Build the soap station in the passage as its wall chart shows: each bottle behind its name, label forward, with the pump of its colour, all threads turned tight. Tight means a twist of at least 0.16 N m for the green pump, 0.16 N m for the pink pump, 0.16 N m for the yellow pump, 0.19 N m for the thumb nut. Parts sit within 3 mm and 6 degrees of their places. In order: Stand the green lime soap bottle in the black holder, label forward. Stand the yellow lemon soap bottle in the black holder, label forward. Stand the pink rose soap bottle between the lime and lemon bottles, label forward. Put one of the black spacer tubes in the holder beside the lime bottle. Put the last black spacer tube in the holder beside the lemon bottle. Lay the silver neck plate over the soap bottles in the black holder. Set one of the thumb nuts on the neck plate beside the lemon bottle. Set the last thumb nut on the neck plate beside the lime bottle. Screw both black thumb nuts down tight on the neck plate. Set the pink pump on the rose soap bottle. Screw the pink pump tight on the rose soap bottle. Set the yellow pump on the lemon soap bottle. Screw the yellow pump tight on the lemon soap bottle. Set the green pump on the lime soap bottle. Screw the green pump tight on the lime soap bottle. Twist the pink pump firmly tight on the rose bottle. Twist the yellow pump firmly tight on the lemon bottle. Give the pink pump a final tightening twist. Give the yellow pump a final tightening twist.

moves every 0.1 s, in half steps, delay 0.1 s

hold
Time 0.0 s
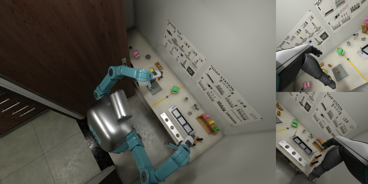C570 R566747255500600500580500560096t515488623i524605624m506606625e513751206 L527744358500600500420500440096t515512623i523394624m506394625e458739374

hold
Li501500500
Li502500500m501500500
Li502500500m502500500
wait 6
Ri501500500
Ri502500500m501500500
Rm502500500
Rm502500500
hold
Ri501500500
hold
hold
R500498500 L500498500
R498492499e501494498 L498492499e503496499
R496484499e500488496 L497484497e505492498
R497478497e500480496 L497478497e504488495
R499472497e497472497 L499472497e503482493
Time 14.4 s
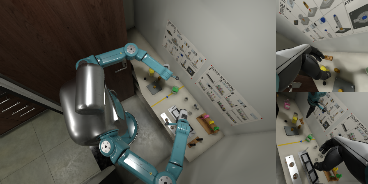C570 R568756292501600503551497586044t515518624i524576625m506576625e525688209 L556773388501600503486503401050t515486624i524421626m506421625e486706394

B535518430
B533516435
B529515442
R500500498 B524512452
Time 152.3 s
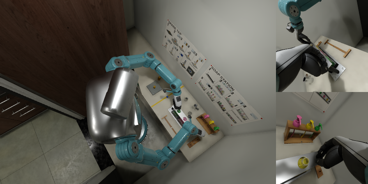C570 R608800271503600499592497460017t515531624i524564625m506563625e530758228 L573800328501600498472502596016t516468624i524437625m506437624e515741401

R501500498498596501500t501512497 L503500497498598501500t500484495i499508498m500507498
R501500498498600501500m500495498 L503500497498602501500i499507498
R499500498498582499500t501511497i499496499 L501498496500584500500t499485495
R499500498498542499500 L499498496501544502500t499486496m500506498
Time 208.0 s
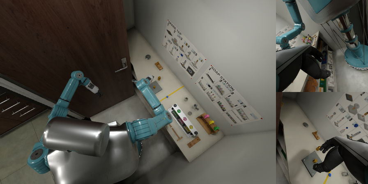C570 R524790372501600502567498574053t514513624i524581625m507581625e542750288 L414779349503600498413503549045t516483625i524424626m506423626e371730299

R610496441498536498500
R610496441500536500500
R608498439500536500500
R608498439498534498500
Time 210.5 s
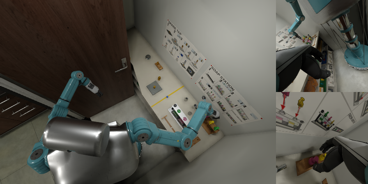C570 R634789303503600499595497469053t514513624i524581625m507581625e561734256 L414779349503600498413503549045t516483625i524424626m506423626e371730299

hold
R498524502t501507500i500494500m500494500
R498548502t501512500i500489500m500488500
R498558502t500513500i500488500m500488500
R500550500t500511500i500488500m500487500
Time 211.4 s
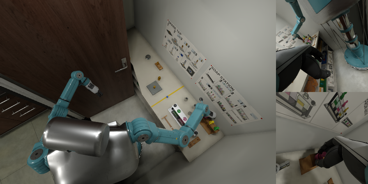C570 R634800304503600499595497469021t515527625i524564626m507564626e559738260 L414779349503600498413503549045t516483625i524424626m506423626e371730299

Rt502523492i498491497m499489495
hold
Ri499491497
Rt502521493i499490497m500489495
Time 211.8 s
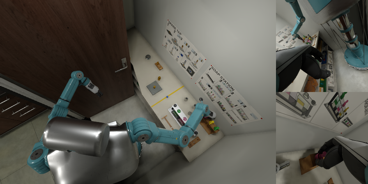C570 R634800304503600499595497469018t516530624i523563625m506563625e559738260 L414779349503600498413503549045t516483625i524424626m506423626e371730299

Rt502522493
R500498500
R500478500
R500456500
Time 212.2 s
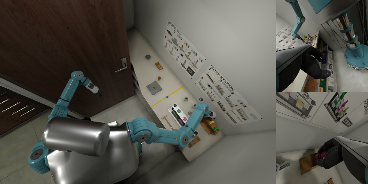C570 R634800304503600499595497469018t516530624i524563625m507563625e559738260 L414779349503600498413503549045t516483625i524424626m506423626e371730299

R500442500
R500438500
R500436500e514476484
R500436500
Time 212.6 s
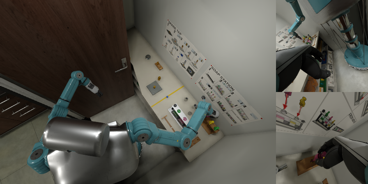C570 R634787304503600499595497469018t516530624i524563625m507563625e560735256 L414779349503600498413503549045t516483625i524424626m506423626e371730299

R500438500
R496444503500496500500
R484460504498476500500t501523492i498489496m499488495
R471478506498456502500
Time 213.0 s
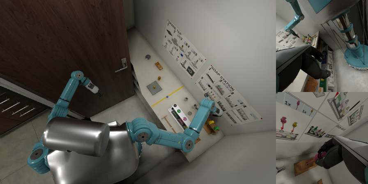C570 R633775304504600499596496472018t516530624i524563625m507563625e563731254 L414779349503600498413503549045t516483625i524424626m506423626e371730299

R458488506498440502500t501524491
R453490509498430502500
R453492509498428502500i498489496e472508446
R453494509500426502500e466522461
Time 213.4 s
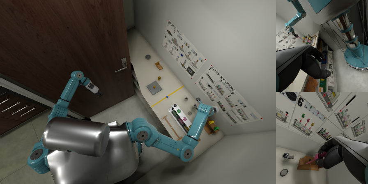C570 R624772306503600498598498518017t515530624i524563625m506563625e559730242 L414779349503600498413503549045t516483625i524424626m506423626e371730299

R455496507501426504500e472512464
R456496505498426502500e480506473
R458496502498426502500e481510485
R458496504500426502500e487508492
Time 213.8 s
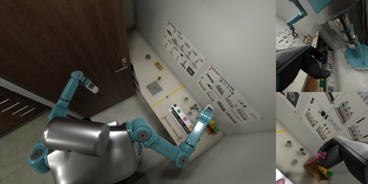C570 R614771307502600499575499566017t515530624i524563625m506563625e553733234 L414779349503600498413503549045t516483625i524424626m506423626e371730299

R460498502500426502500e500492490
R462498500498426502500e506494499
R465496497500426502500e508502513
R465498497501426504500e513496516
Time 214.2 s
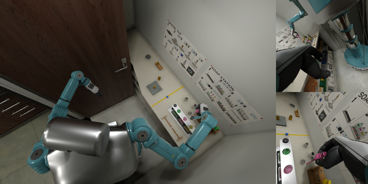C570 R606770308501600500529500596017t515530624i524563625m506563625e552733233 L414779349503600498413503549045t516483625i524424626m506423626e371730299

R467500495500426502500
R469498495500426502500
R470498490500426502500
R472500488500426502500
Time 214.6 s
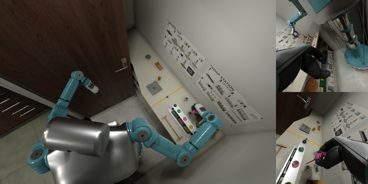C570 R599770307499600501475499597017t515530624i524563625m506563625e556731236 L414779349503600498413503549045t516483625i524424626m506423626e371730299

R476500487500426502500
R478500485502426502500
R481502483502426502500
R485502480502428500500
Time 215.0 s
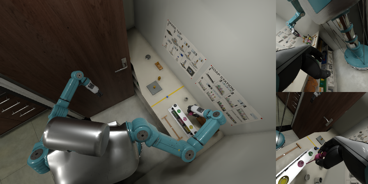C570 R593770304498600501428497569017t515530624i524563625m506563625e562726242 L414779349503600498413503549045t516483625i524424626m506423626e371730299

R489504481502440500500e522474523
R491506483500454500500t500523492e516476514
R496506488500472500500
R499504496500486500500
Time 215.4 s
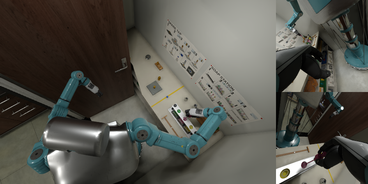C570 R591771300497600501406497535017t515530624i524562625m506563625e566721247 L414779349503600498413503549045t516483625i524424626m506423626e371730299

R500500500
hold
hold
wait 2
R498512498499496496500
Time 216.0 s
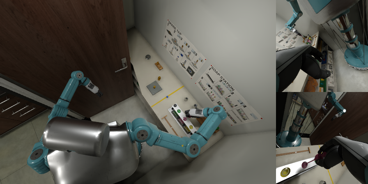C570 R591771300497600501405497531017t514530624i524562625m506563625e566721248 L414779349503600498413503549045t516483625i524424626m506423626e371730299

R496524499497494494500
R498536500497496496500t503522492i498490497
R500546502500498498500
R500570500
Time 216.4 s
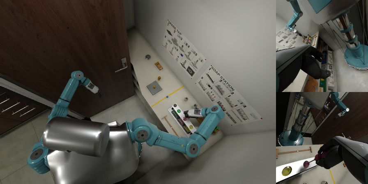C570 R590775299499600500404500529017t514530624i523562625m506563625e566722248 L414779349503600498413503549045t516483625i524424626m506423626e371730299

R500586500
R500576498
R500554500
R500536500
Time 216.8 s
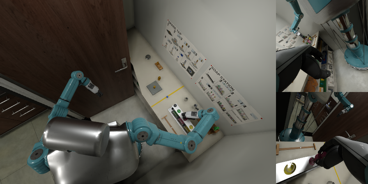C570 R590791299500600500404500528018t515530624i523563625m506563625e564727252 L414779349503600498413503549045t516483625i524424626m506423626e371730299

R499532496t502523492
R502522500t503526491i499488496m500487495
R502504500
hold
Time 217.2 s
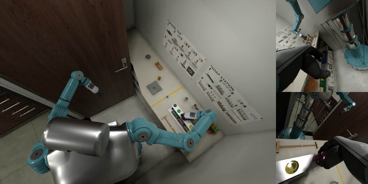C570 R590797299500600500404500528017t515530624i524562625m506563625e564729254 L414779349503600498413503549045t516483625i524424626m506423626e371730299

hold
Rt502524491i497489496
hold
Rt502523492m499488495
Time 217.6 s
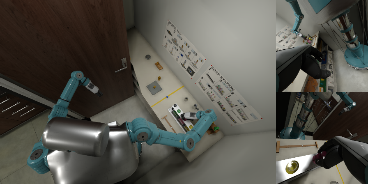C570 R590797299500600500404500528017t515530624i524562625m507563625e564729254 L413779349503600498413503549045t516483625i524424626m506423626e371730299

R500504500
R500508500
R502512500
R502514500
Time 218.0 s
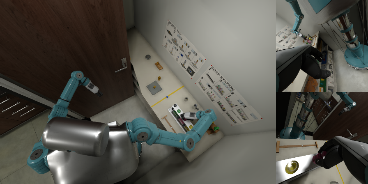C570 R590797299500600500404500528017t516530624i523563625m506563625e564729254 L413779349503600498413503549045t516483625i524424626m506423626e371730299

R502516500
R502516500t502524491i498487495m499486494
R502516498500504500500
R502514498500516502500t502525490
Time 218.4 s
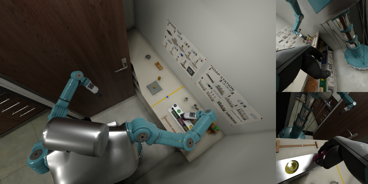C570 R590797299500600500404500528017t516531623i523564625m506564625e564730255 L413779349503600498413503549045t516483625i524424626m506423626e371730299

R502512498498534502500t502526489i498486495
R500514500498570500500t503527489i498485495m500484493
R500508500500600500500t503528489e451528416
R500500498502614500500t502528489i498487496m500486494
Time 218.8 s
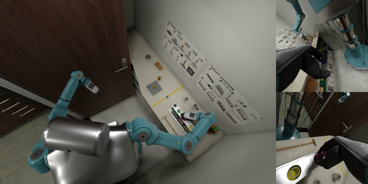C570 R590799300500600499415501553017t516531623i524563625m506563625e560733249 L414779349503600498413503549045t516483625i524424626m506423626e371730299

R500500500502618500500t502525491i498489497m499487495
R500500500500620500500
R502500500500620500500t502523492i498491497m499489496
R502500500500618500500t502522492e410542465
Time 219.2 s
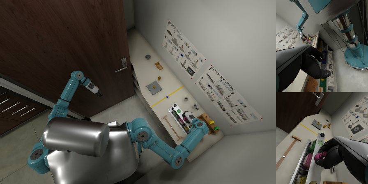C570 R590799299500600499495501600017t515530624i524562625m506563625e541740228 L414779349503600498413503549045t516483625i524424626m506423626e371730299

R500500502502618498500m500490496
R502500502502618498500t502523492e396578536
R502500502500618498500t502524491i499490497m500489496
R502500500500620500500t503525491
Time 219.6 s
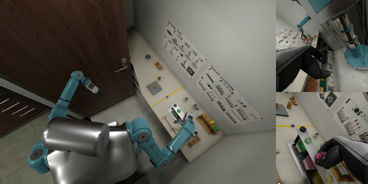C570 R590799300500600500565500576017t515530624i523563625m506563625e525751230 L414779349503600498413503549045t516483625i524424626m506423626e371730299

R504500499500620500500
R502500500498620500500
R502502498498620500500t503523491
R502502498498620498500
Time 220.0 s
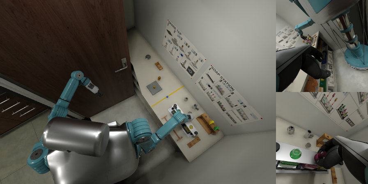C570 R591799300499600501600501500017t515530624i524563625m506563625e510765255 L413779349503600498413503549045t516483625i524424626m506423626e371730299

R502500498498620498500
R502500498498620500500e533480626
R502500498498620500500
R501500496498622500500e550446630
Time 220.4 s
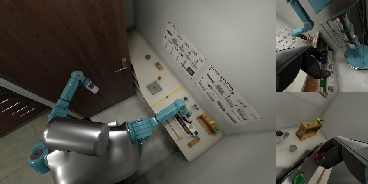C570 R591800300500600501564500424017t516530624i524563625m506563625e511764284 L413779349503600498413503549045t516483625i524424626m506423626e371730299

R501500496500622500500e554418644
R500500498500620500500e569396633
R498500498498610500500t502524491e583392597
R498500498498570502500
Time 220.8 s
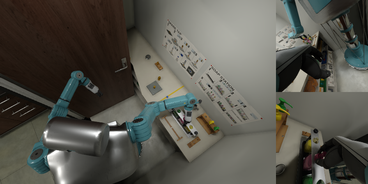C570 R591799300501600501482501402017t516530624i524563625m506563625e523748312 L413779349503600498413503549045t516483625i524424626m506423626e371730299

Re524472515
R498500498500506500500
hold
hold
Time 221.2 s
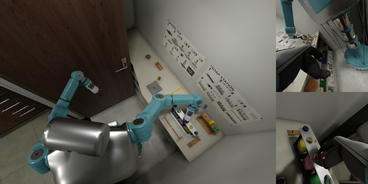C570 R591799299500600500453500412017t516530624i524563625m506563625e531739318 L414779349503600498413503549045t516483625i524424626m506423626e371730299

hold
hold
hold
hold
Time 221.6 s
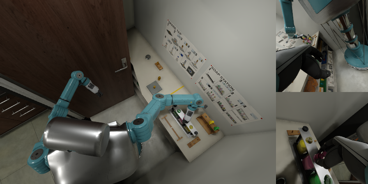C570 R591800299500600500453500412017t516530624i524563625m506563625e531739318 L414779349503600498413503549045t516483625i524424626m506423626e371730299

Rt502516495i498493498m500493497
R500498500t500504499i500498499m500498499
Rt500499500i500501500m500501500
R500498500t500499500i500502500m500502500
